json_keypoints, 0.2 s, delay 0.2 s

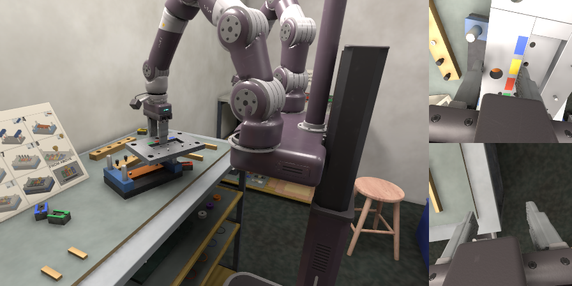R 338 -376 196, 29 1 -96, 0 -100 -1, 70. L 417 117 149, 2 0 -100, -95 32 -2, 48. Base. Camera -111 785 462, 40 -84 -36, -90 -44 3
{"right": {"points": [302.7, -377.1, 310.8, 337.8, -331.0, 196.5, 337.9, -420.8, 195.6]}, "left": {"points": [414.3, 116.9, 269.4, 384.6, 127.5, 148.8, 448.8, 106.1, 150.1]}, "base": [0.0, 0.0, 0.000]}

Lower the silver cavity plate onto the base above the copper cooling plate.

{"right": {"points": [301.9, -377.5, 310.8, 337.0, -331.5, 196.5, 337.2, -421.3, 195.6]}, "left": {"points": [445.1, 131.3, 272.2, 412.4, 141.5, 153.5, 468.1, 122.9, 151.1]}}
